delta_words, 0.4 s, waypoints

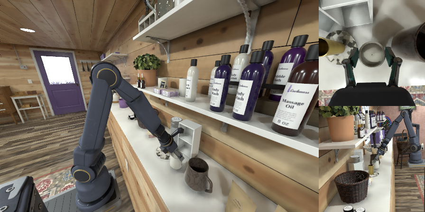R 99 444 480, 46 84 28, 51 0 -86, 67. Camera 540, 0 32 95, 100 0 0

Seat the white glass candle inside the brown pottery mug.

R left 68 up 116 near 82 ccw 2 close 11
